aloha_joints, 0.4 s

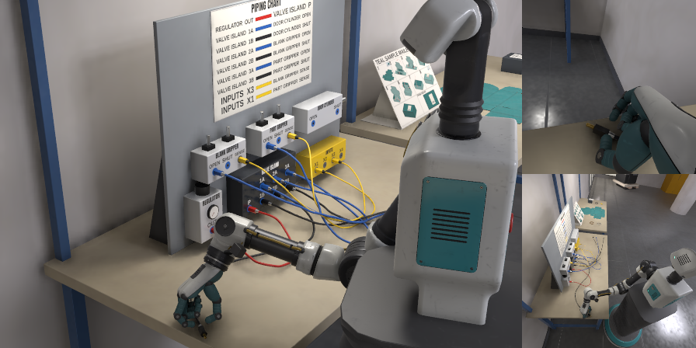R joints 21 1 82 38 -83 -28, 499 -113 13, -22 29 -93, 80 60 0, 12, tips 17 28 106, 17 66 108, 7 44 74, -10 40 66, -22 39 60. Torso joints 415. Base. Camera -35 1102 963, 28 -87 -40, -95 -30 -1
[0.365, 0.025, 1.439, 0.664, -1.441, -0.491, 0.12, 0.017, 0.028, 0.106, 0.017, 0.066, 0.108, 0.007, 0.044, 0.074, -0.010, 0.040, 0.066, -0.022, 0.039, 0.060, 0.415, 0.000, 0.000, 0.000]

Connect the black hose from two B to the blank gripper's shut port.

[0.347, 0.009, 1.406, 0.643, -1.393, -0.511, 0.12, 0.017, 0.028, 0.106, 0.017, 0.067, 0.108, 0.007, 0.044, 0.074, -0.010, 0.041, 0.065, -0.021, 0.039, 0.060, 0.415, 0.000, 0.000, 0.000]
